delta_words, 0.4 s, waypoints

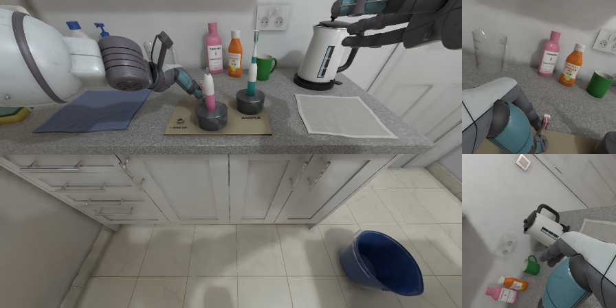R 227 43 383, -73 17 67, 68 33 66, 119, tips 21 -14 152, 30 130 154, 6 130 155. L -105 258 531, 66 72 23, 32 1 -95, 0, tips 21 -43 153, 24 -70 155, 9 -54 86. Base. Camera 307, 0 73 68, 100 0 0

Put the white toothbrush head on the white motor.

R right 0t500500500 L right 3 up 77 near 11 tipaway 0 open 1t501490497i502510497m500500494
